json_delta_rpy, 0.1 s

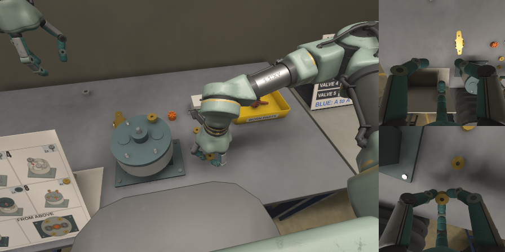R 359 -127 61, 1 0 -100, -12 -99 0, 21, tips 0 -18 146, 17 9 146, -16 9 146. L 590 273 290, 0 0 -100, 50 -87 0, 59, tips 0 37 147, 33 -19 147, -32 -19 147. Camera 101 -14 569, 60 -11 -79, -18 -98 0

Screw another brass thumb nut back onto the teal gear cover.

{"right": {"position": {"x": 0.3, "y": 5.3, "z": 24.4}, "rotation": {"roll": 0.0, "pitch": 0.1, "yaw": 9.7}, "grip": 0.04}}
